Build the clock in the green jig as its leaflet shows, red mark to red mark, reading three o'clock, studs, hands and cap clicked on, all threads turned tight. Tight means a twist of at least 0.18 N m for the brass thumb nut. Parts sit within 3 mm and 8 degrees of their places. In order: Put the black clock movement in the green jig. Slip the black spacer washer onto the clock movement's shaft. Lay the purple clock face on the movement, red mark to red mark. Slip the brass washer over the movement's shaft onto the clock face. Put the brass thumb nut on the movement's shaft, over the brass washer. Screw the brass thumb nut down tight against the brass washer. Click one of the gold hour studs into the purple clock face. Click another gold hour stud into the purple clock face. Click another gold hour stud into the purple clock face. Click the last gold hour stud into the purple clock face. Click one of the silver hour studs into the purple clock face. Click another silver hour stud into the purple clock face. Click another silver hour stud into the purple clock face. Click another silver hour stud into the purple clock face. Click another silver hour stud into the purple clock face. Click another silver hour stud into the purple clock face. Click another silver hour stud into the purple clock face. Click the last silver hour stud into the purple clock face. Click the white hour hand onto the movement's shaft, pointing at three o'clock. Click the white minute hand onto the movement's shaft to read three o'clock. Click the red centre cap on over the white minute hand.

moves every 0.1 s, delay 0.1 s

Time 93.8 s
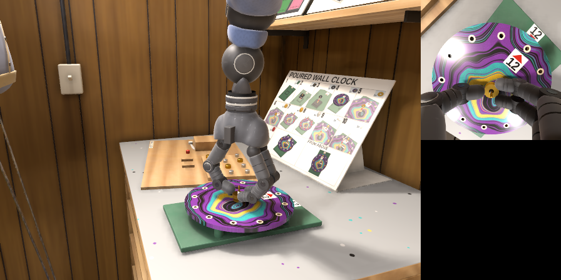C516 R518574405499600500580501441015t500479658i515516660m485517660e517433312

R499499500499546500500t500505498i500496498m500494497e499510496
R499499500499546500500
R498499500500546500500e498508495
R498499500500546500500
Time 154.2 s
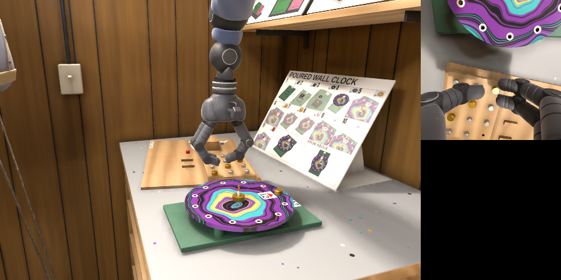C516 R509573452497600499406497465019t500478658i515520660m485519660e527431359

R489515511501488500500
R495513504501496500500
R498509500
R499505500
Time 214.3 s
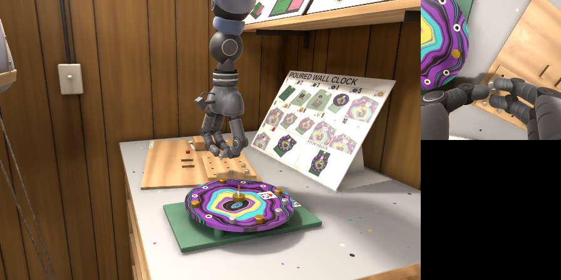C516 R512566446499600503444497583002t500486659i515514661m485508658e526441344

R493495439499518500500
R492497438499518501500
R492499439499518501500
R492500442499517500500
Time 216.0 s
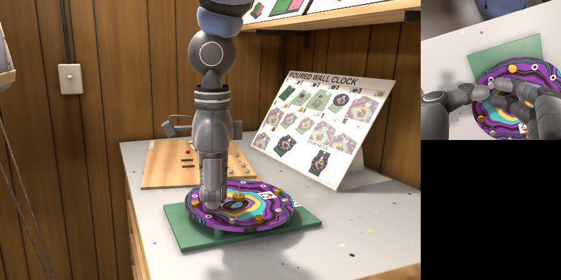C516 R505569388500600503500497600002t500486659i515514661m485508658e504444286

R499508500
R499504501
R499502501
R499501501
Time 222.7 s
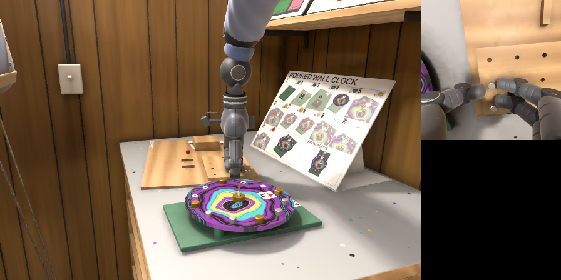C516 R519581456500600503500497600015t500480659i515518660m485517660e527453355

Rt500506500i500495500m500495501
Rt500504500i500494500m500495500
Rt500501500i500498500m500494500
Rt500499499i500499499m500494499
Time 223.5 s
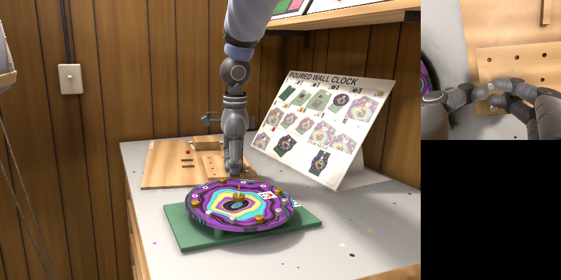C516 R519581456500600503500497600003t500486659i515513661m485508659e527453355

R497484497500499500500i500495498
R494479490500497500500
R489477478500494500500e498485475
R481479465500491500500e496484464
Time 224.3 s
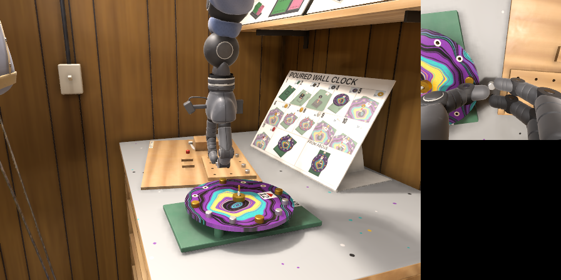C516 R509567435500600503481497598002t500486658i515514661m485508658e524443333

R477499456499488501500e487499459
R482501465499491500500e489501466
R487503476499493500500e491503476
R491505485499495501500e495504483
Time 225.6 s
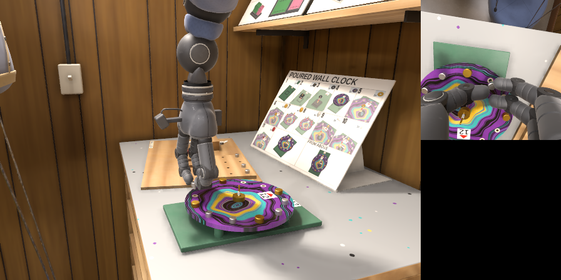C516 R497569411499600502460497591002t500486658i515514661m485508658e517443311

hold
Rt500503499i500494496
hold
hold
R499504501
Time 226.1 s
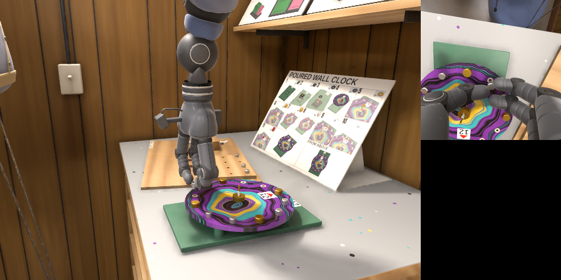C516 R497569411499600502460497591002t500486659i515513660m485508658e517443311

R500509500
R500508500
R500505501
R499503501
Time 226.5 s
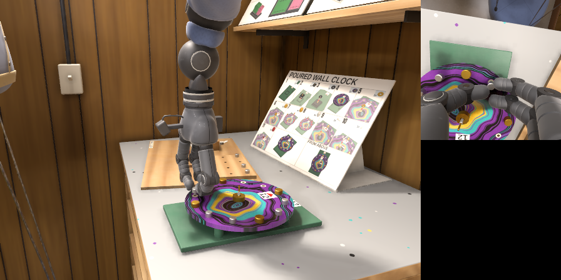C516 R497573411498600502460497591002t500486659i515513660m485508658e517445311

R498501501
hold
hold
R499501501t500505498
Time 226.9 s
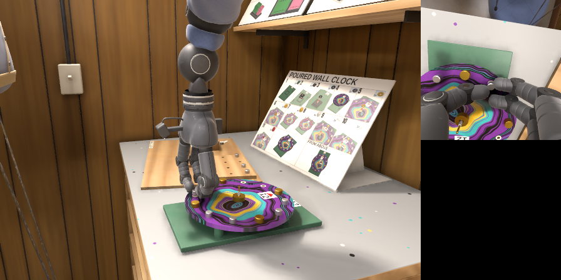C516 R497574411499600502460497591002t500486659i515513660m485508658e517446312

R499502501t500508496i500492496m500497499
R499503501t500509495i500490495m500496498
R499503501m500496498
R499504501t500509495i500489495
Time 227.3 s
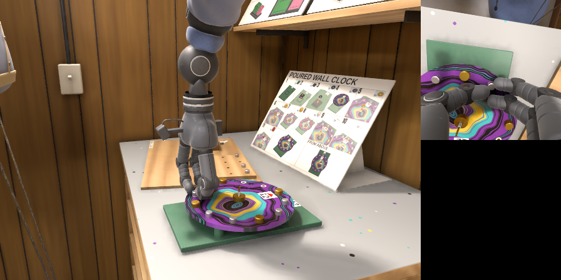C516 R497575411499600502460497591000t500487659i515514660m485505657e517447312

R499506501
R499507501
R500507501
hold
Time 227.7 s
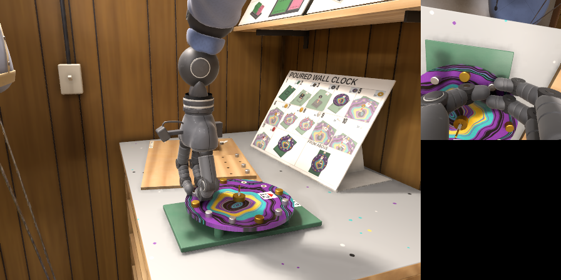C516 R497575410498600502460497591000t500487658i515514660m485503656e517448312

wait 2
R499503501t500505498i500494498
R499501502t500500501i500499500
R499499502t500498500i500501500m500502500
R499497502t500497500i500503500m500503500
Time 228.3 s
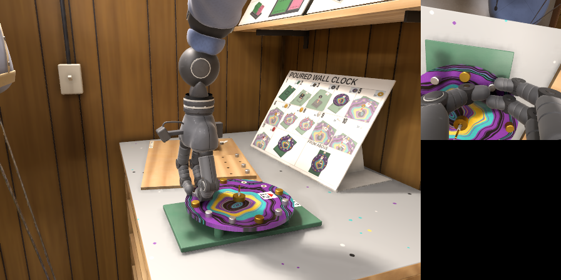C516 R497575410498600502460497591000t500487657i515514660m485503656e517448312

R499496501t500496500i500505500m500505500
R498496500t500495500i500505500m500510501
R498492501i500501500m500510502
R500487504t500498501m500509503
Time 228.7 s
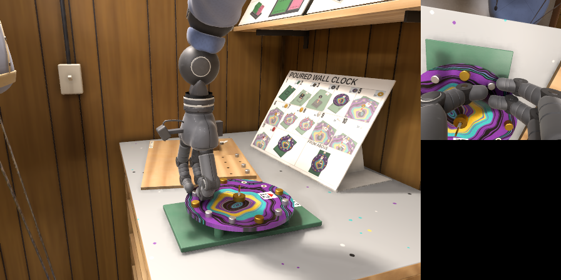C516 R497575411499600502460497591008t500483658i515518660m485509656e517447312

R504485515e505489509
R508486529m500503502e510491524
R513488545e515493539
R518491555e516496549
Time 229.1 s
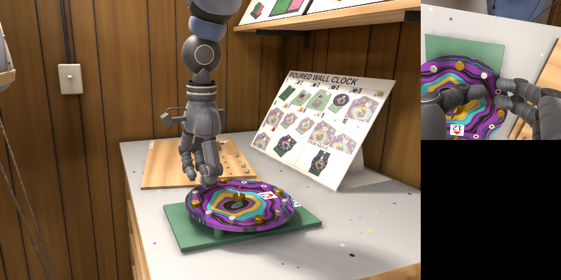C516 R500569417499600503460497591014t500481659i515518660m485517659e520443318

R519494561e515498555
R519497563e512501556
R519498563501500499500e509503555
R519500562e506505554
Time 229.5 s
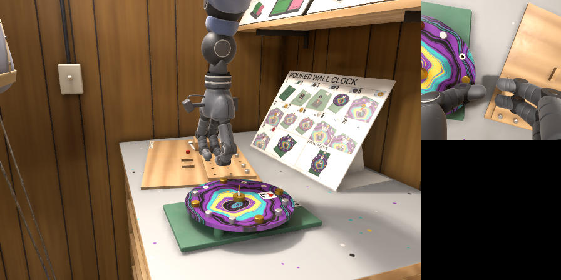C516 R508567443498600502460498592015t500481659i515518660m485518660e526442343

R519503563
R519506562
R519507560e498509554
R518511556e496511553
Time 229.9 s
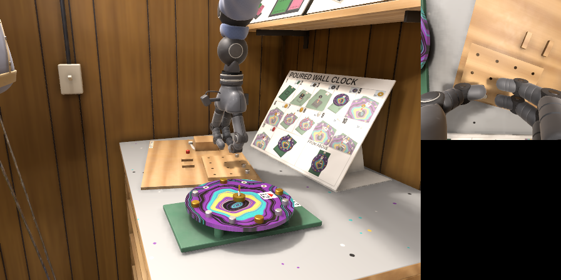C516 R517569471498600502460498592015t500481659i515518660m485518660e528444369

R514515545e495514544
R510517532e495514532
R506515517
R502514506
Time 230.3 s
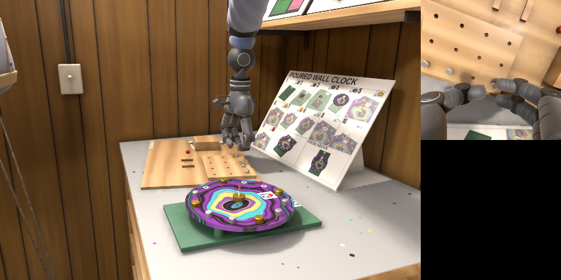C516 R524575491498600502460498592015t500481659i515518660m485518660e526449389

R499510501
R499506500
hold
hold
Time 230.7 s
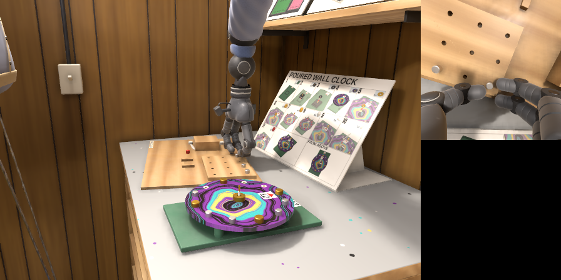C516 R525580493499600502460497591015t500481659i515518660m485518660e525452391

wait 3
R499499500
hold
R499499500
hold
hold
R500499500
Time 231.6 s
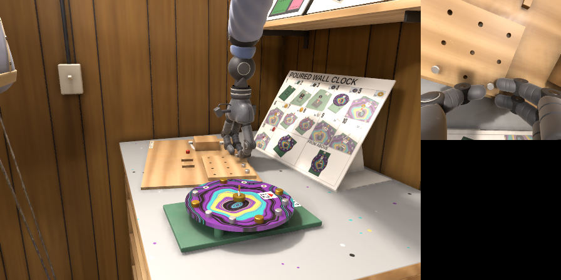C516 R525580493499600503460497591015t500481659i515518660m485518660e525452390

hold
R500500500
hold
R499499500
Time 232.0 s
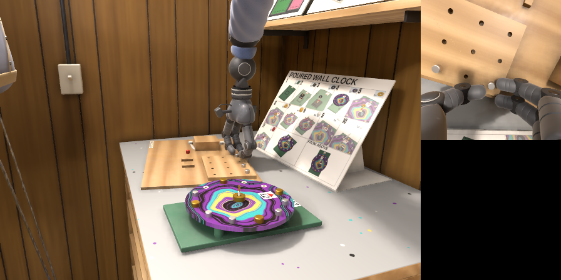C516 R526581492499600503460497591015t500481659i515518660m485518660e525452390

hold
Rt500505500i500496500m500496500
Ri500495500m500495500
Rt500505500i500495500m500495500
Rt500504500i500495500m500495500
Rt500503500i500495500m500495500
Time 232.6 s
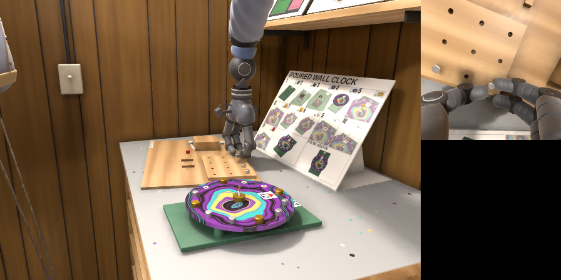C516 R526581492499600503460497591006t500485659i515514660m485514660e525452390

Rt500498500i500500499m500495500
Rt500500499i500498499m500500499
Rt500503498i500497498m500500499
R499498500t500504498i500496499m500500499
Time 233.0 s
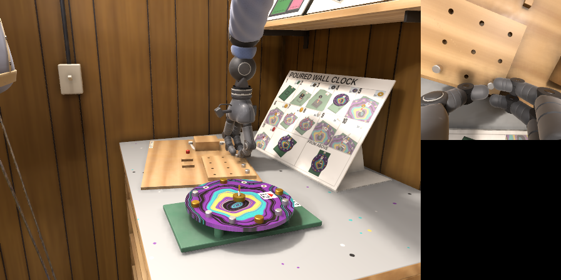C516 R526581492499600503460497591003t500485659i515513660m485509660e525452390

R499493500i500496498
R498487499t500504498i500495498m500498500
R497481494
R494478486
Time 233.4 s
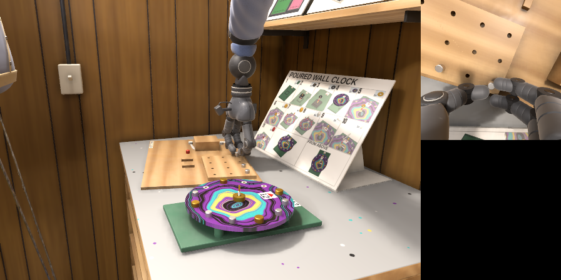C516 R525578492499600503460497591002t500486659i515513661m485509659e526451389

R489478472
R485480458i500494497
R483483449
R481487445e502487449
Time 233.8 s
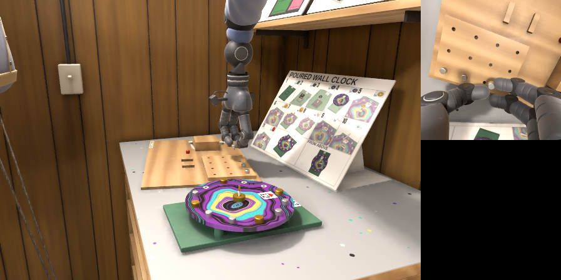C516 R521569480500600503460497592002t500486659i515514661m485508659e528446376

R480491444
R480493444
R480495443
R481497443
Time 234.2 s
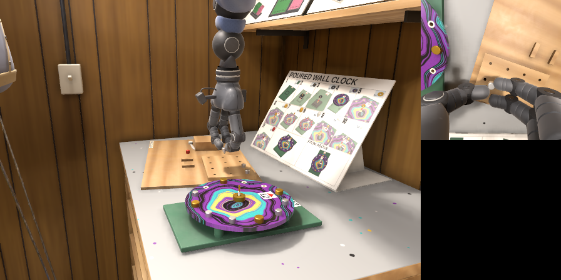C516 R513565455500600503460497591002t500486659i515514661m485508659e527441352

R482500446
R483502451
R486504461
R489506471e493498475
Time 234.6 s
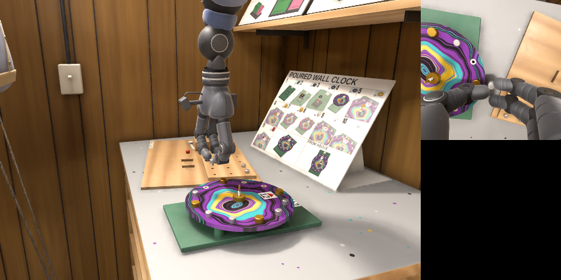C516 R506565431500600504460497591002t500486659i515514661m485508659e523442329

R493507482
R496506491
R497506496
R498504499
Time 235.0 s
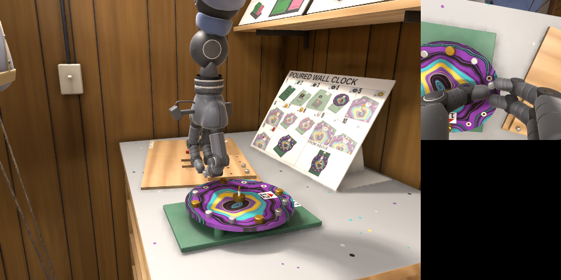C516 R503568422499600503460497591002t500486659i515514661m485507659e521442321

hold
R499499501
hold
hold
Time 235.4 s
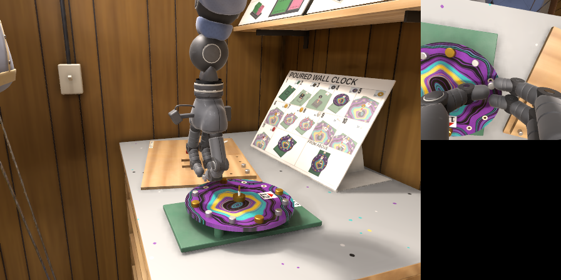C516 R502569421499600503460497591002t500486659i515514661m485507659e521443321

hold
hold
hold
R499498501
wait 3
R500505501
R501510501
R500508500
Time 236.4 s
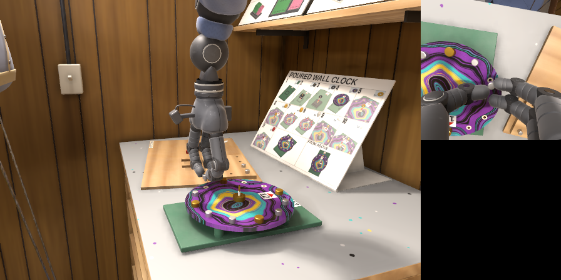C516 R503570422499600503460497591002t500486659i515514661m485507659e521444321

R499504500
R498502501
R498502501
hold
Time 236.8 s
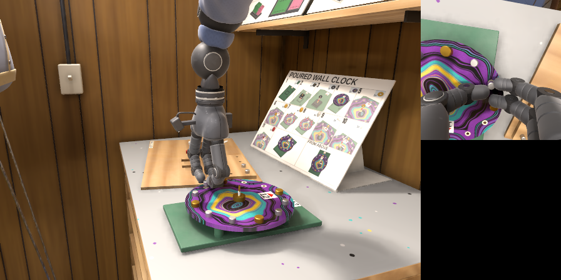C516 R503573422499600503460497591002t500486659i515514661m485507659e521446322

hold
hold
R499500501t500506497i500492495m500498498
R499502501t500509495i500489494m500496497
R499501500m500496497
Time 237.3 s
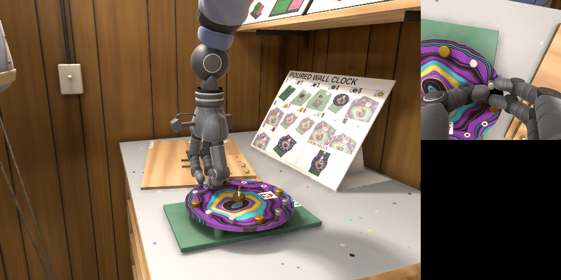C516 R503574422499600503460497591002t500486659i515513661m485507659e521447322

R498499499t500510495i500488494m500496499
R498501500
R499503500m500499500
R499505500i500487493
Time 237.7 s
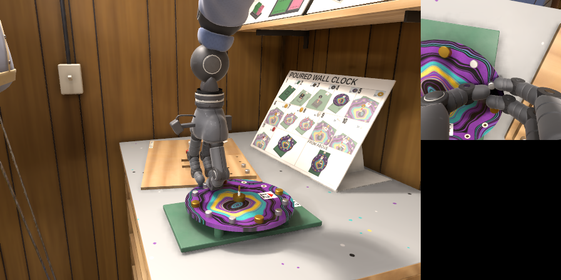C516 R503574421499600503460497591000t500487659i515514661m485503657e521447321

R499506500
R499507500
R498508500
Rt500510495i500488496
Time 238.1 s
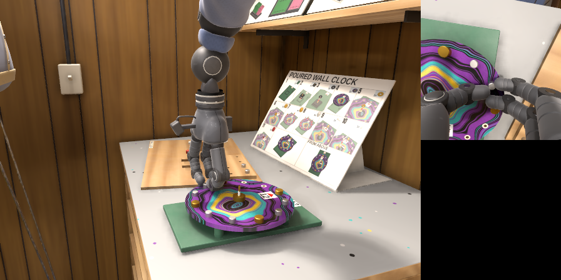C516 R503575421499600503460497591000t500487658i515515660m485503656e521448321

hold
R498506501
hold
Rt500507497i500490497
R498503501t500502499i500496499
R498501501t500499500i500501500m500501500
R498499501t500498500i500502500m500502500
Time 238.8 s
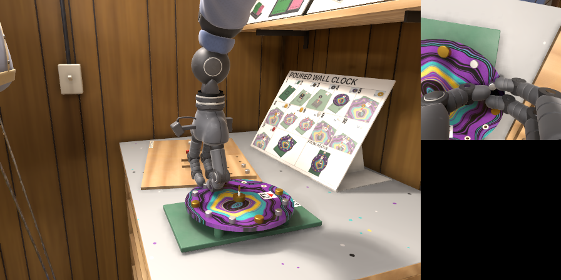C516 R503575421499600503460497592000t500488658i515515661m485503656e521448321

R498496501t500496500i500504500m500504500
Rt500495500i500505500m500505500
R498496501t500495500m500511502
R498492501i500500499m500511503e500493498
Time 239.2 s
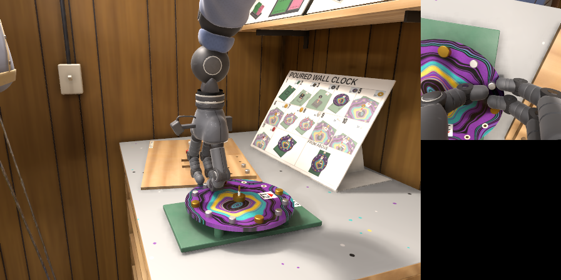C516 R503575421499600503460497591006t500484658i515518661m485506656e521448321

R500488504t500498501i500499500m500509503
R506486514500499500500
R512487525500498500500i500499500
R520490539499497500500
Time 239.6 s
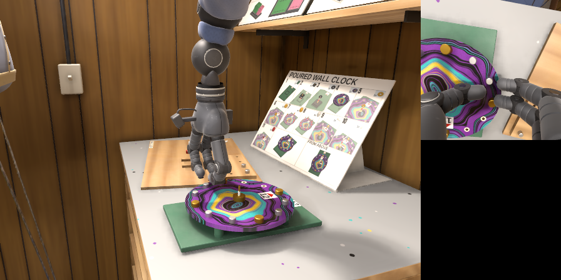C516 R504571424499600503459497591015t500480659i515519660m485517659e522444323

R525494551499497500500e512497547
R528498557500497500500e511498551
R529502557500497500500
R527506554500496499500
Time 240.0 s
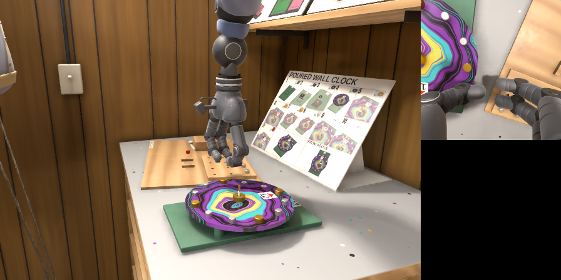C516 R515569444498600502455497589015t500480659i515518660m485517659e526442343

R525511550501497499500
R520514540501498499500
R514517528501498499500e500511529
R507517515
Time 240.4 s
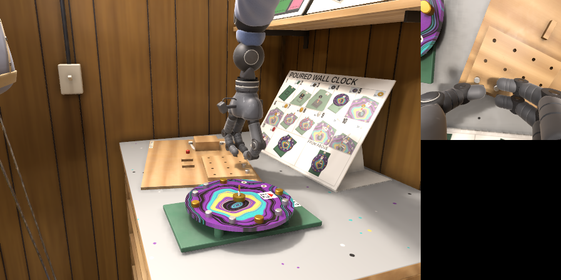C516 R527573466498600502451497587015t500480659i515518660m485517660e528446364

R502514505
R499510500
R499506499
R499502500500500499500
